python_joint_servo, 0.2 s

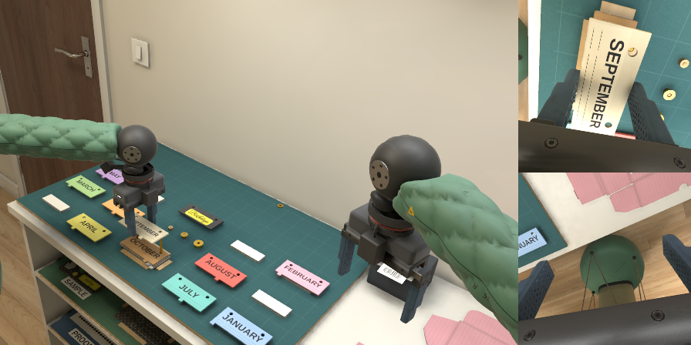R joints 107 39 -84 113 -71 100 -104, 651 -85 1091, 0 0 -100, 0 -100 0, 110. L joints -38 97 40 126 95 -88 -38, 560 486 898, 0 0 -100, 98 21 0, 49. Torso joints 524. Camera 144 -369 1606, 58 64 -51, 77 -64 6
right.servo_j([1.872, 0.684, -1.472, 1.977, -1.243, 1.738, -1.810])
right.gripper.move(0.110)
left.servo_j([-0.669, 1.689, 0.699, 2.197, 1.658, -1.534, -0.665])
left.gripper.move(0.049)
torso.move(0.524)

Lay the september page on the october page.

right.servo_j([1.871, 0.685, -1.472, 1.976, -1.244, 1.737, -1.811])
left.servo_j([-0.686, 1.689, 0.716, 2.197, 1.656, -1.535, -0.664])
left.gripper.move(0.044)
